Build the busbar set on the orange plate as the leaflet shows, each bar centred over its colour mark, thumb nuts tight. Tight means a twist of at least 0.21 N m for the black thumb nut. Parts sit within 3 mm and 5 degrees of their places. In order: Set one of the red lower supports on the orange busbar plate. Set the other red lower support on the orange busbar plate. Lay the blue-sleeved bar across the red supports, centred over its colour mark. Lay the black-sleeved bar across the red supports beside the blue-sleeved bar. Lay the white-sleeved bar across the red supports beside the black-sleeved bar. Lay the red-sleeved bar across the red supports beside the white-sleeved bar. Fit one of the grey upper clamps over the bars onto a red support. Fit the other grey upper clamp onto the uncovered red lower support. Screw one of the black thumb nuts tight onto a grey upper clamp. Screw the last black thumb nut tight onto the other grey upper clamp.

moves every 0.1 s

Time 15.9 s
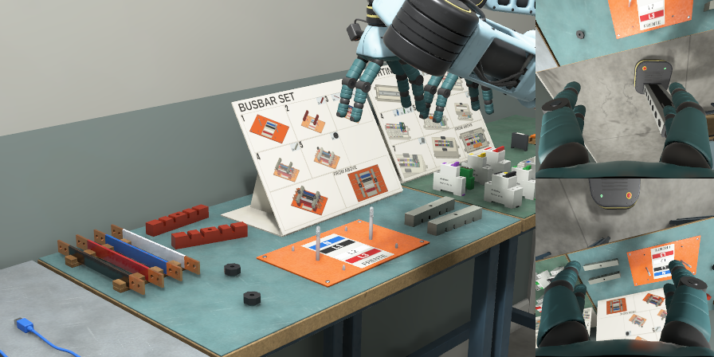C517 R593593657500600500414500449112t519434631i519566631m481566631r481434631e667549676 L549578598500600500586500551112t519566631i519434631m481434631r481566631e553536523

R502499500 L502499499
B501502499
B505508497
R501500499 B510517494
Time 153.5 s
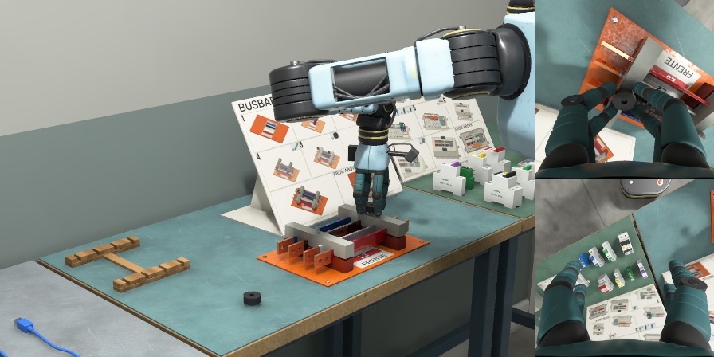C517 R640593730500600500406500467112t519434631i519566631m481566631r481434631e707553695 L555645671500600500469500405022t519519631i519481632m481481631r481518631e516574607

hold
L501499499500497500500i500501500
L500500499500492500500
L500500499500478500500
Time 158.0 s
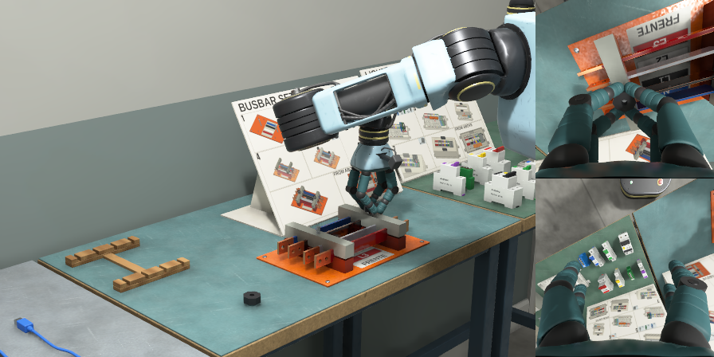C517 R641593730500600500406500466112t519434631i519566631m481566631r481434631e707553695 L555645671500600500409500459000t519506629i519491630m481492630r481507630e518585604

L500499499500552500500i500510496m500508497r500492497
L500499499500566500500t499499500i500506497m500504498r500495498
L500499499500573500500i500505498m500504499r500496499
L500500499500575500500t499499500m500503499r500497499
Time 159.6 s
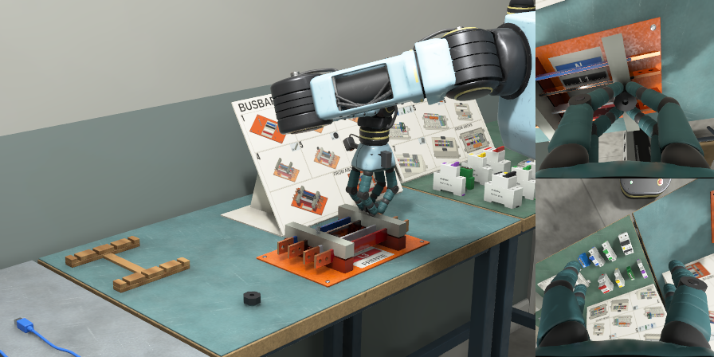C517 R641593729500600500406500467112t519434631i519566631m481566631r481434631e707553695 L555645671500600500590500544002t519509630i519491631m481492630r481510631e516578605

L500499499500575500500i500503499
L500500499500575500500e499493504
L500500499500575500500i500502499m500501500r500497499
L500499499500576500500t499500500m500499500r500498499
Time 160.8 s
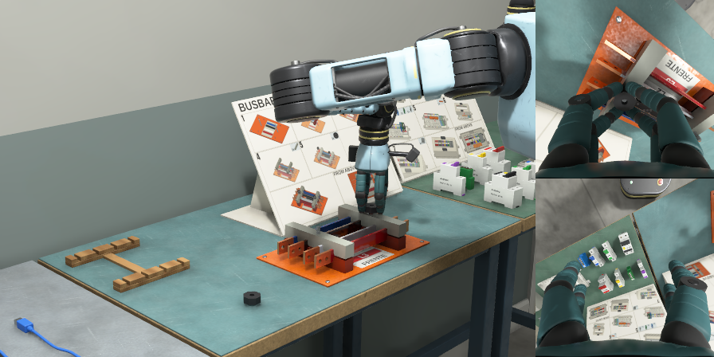C517 R641593730500600500406500467112t519434631i519566631m481566631r481434631e707553695 L555645671500600500472500404002t520508630i519490631m481491630r481509631e516574607

Lt499501500i500502499r500499500
Lm500500501
L500499499500500500500
hold
Lr500500499
Lt499502501i500501500m500499500r500501500
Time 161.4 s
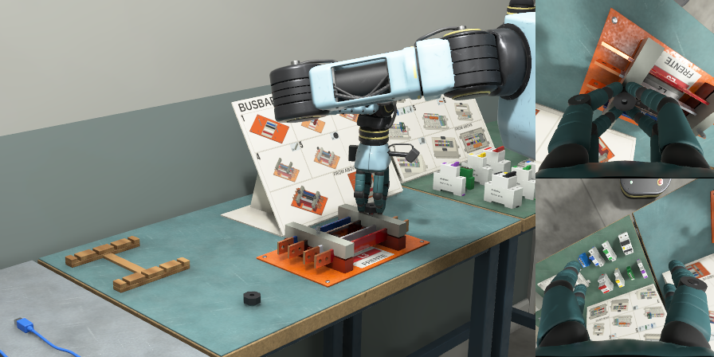C517 R641593730500600500406500466112t519434631i519566631m481566631r481434631e707553695 L555645671500600500469500405003t519509630i519489631m481491631r481509631e516574607

Lt499505501i500497500m500496500r500504500
Lt499509501i500493500m500492500r500508501
Lt499509500i500492500m500491500r500508500
Lt500507500i500493500m500492500r500507500
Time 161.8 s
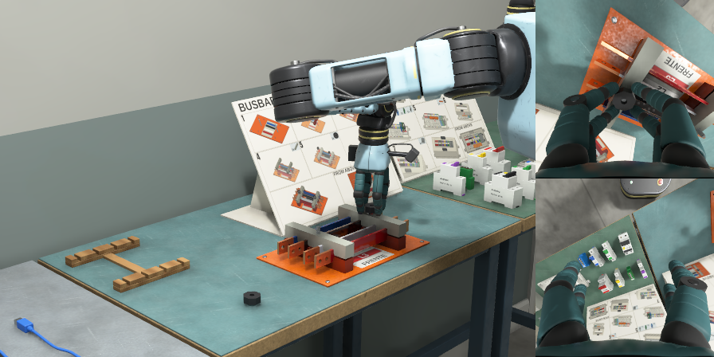C517 R640593729500600500406500466112t519434631i519566631m481566631r481434631e707553695 L555645670500600500469500405018t518517631i519483631m481484631r481516631e516574607

Lt500503500i500495500r500503500
Li500498500m500498500
Li500500499
L501500499500497500500t500499500i500501500m500501500
L500500499500492500500
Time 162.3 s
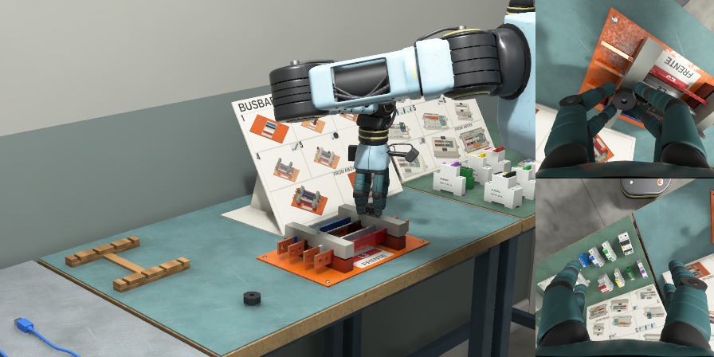C517 R640593729500600500406500466112t519434631i519566631m481566631r481434631e707553695 L555645671500600500470500405022t518519631i519481631m481481631r481518631e516574607

L500500499500477500500
L500500499500457500500
L501499499500440500500e501502501
L501499499500430500500
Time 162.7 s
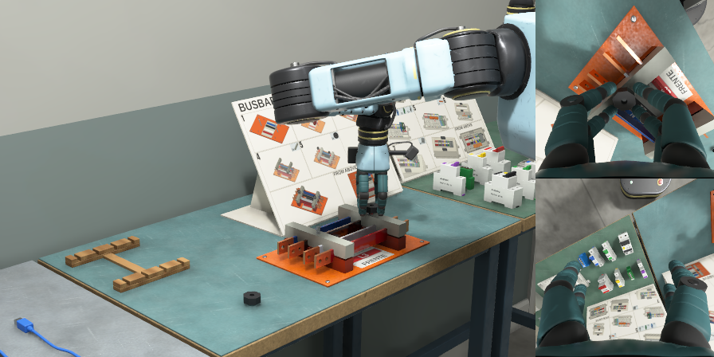C517 R640593729500600500406500467112t519434631i519566631m481566631r481434631e707553695 L555646671500600500506500400021t518518631i519481631m481482631r481518631e516575606

L501499499500426500500
L501500499500425500500
L501500499500424500500
L501499499500424500500
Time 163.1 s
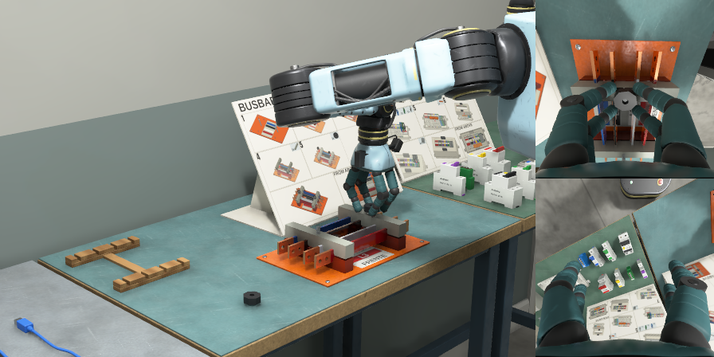C517 R640593729500600500406500466112t519434631i519566631m481566631r481434631e707553695 L555646671501600500577499436021t518518631i519481631m481482631r481518631e516576606

L500499499500424501500
L500499499500424501500e501502501
L501500499500425501500
L501499499500425500500
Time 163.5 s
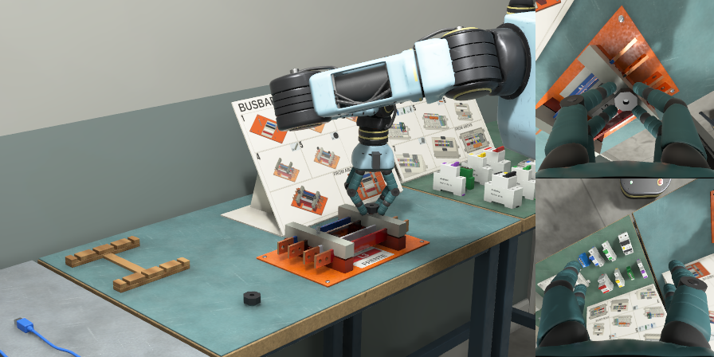C517 R640593729500600500406500466112t519434631i519566631m481566631r481434631e707553695 L555646670500600500599500514021t518518631i519481631m481482631r481518631e516577606

L501499499500425500500
L500499499500424500500
L500500499500424501500
L501500499500424501500
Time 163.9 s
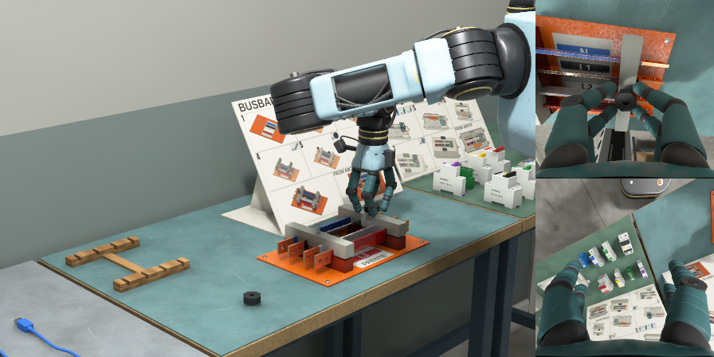C517 R640593729500600500406500466112t519434631i519566631m481566631r481434631e707553695 L555645670500600500557500582021t518518631i519481631m481482631r481518631e517579605

L501500499500424501500
L501499500500424500500
L501499499500424500500e501504501
L501499499500425500500
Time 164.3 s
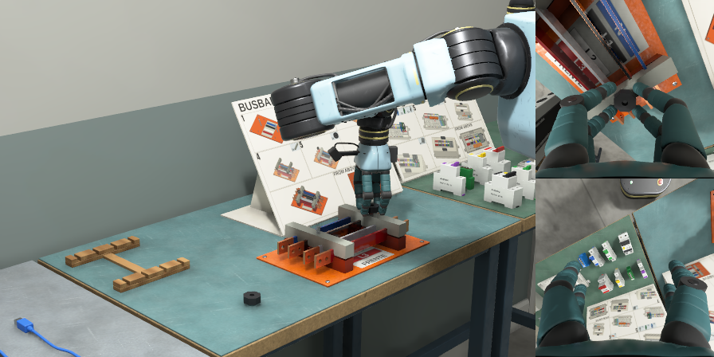C517 R640593729500600500406500467112t519434631i519566631m481566631r481434631e707553695 L555645671500600500477500597021t518518631i519481631m481482631r481518631e517581605

L501500499500425500500
L500500499500425500500
L500500499500424500500
L500499500500424500500
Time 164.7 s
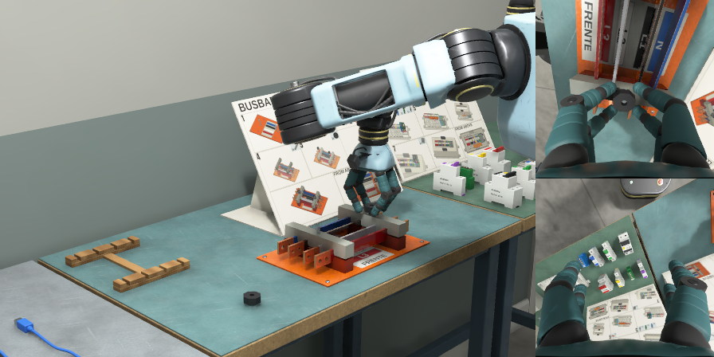C517 R640593729500600500406500467112t519434631i519566631m481566631r481434631e707553695 L555646670500600500418500558021t518518631i519481631m481482631r481518631e517582604

L501499499500424500500
L501499499500424500500
L501500499500437500500
L501500499500459500500
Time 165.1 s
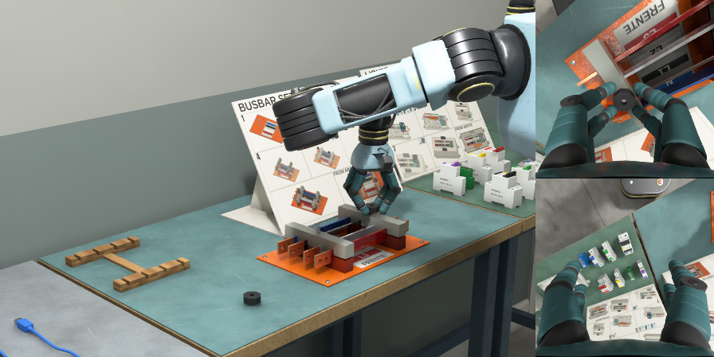C517 R640593729500600500406500467112t519434631i519566631m481566631r481434631e707553695 L555645671500600500402500479021t518518631i519481631m481482631r481518631e518585603

hold
hold
hold
hold
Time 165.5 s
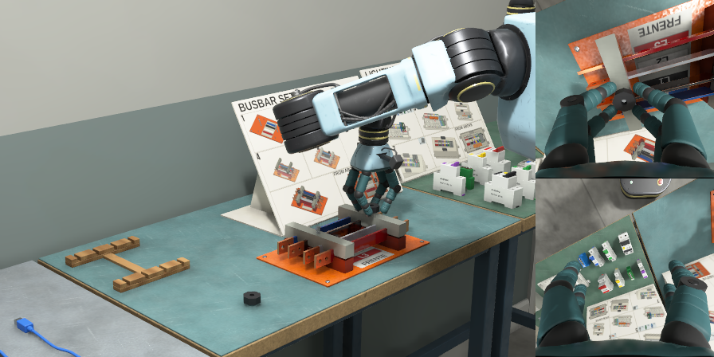C517 R640593729500600500406500467112t519434631i519566631m481566631r481434631e707553695 L555645671500600500411500454021t518518631i519481631m481482631r481518631e518585603

Lt500495500i500505500m500505500r500495500
hold
Lt500495500i500505500m500505500r500495500
Lt500496500i500505500m500505500r500495500
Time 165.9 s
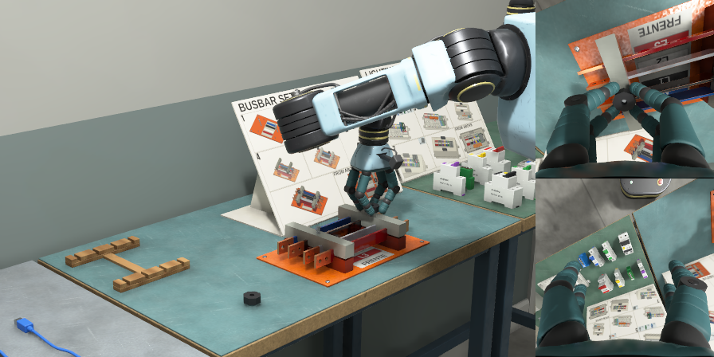C517 R640593729500600500406500467112t519434631i519566631m481566631r481434631e707553695 L555646671500600500411500455012t518514631i519485631m481486631r481514631e518585603

Lt500489495i500517492m500517492r500483492
Lt500479489i500531482m500531482r500469482
Lt500480489i500530481m500530481r500471482
L500499499500505500500t500489495i500520489m500519490r500482490
